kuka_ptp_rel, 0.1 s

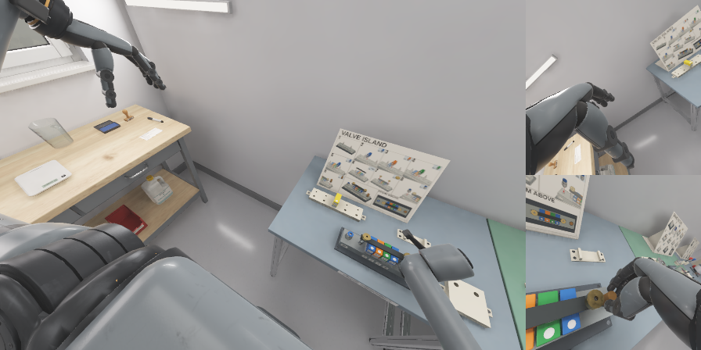R joints 6 39 -29 103 0 -81 82, 535 -324 85, 0 1 -100, 70 -71 -1, 13, tips 16 33 123, 25 64 125, 6 62 124, -13 41 61. L joints -40 75 85 120 101 -98 11, 329 510 552, 0 0 -100, -100 0 0, 96, tips 17 13 122, 29 -106 123, 6 -107 125, -18 -107 121. Torso joints 817. Base. Camera 119 42 721, 58 35 -73, 51 -86 0

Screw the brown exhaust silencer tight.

R: PTP_REL {A1 -1.83, A2 3.45, A3 0.07, A4 2.37, A5 2.53, A6 5.95, A7 -5.88}
R: GRIP(15.5)
R: SET_thumb({thumb_x 0.3, thumb_y -1.2, thumb_z 0.2})
L: PTP_REL {A1 0.05, A2 -0.18, A3 0.25, A4 0.25, A5 0.09, A6 -0.19, A7 0.10}
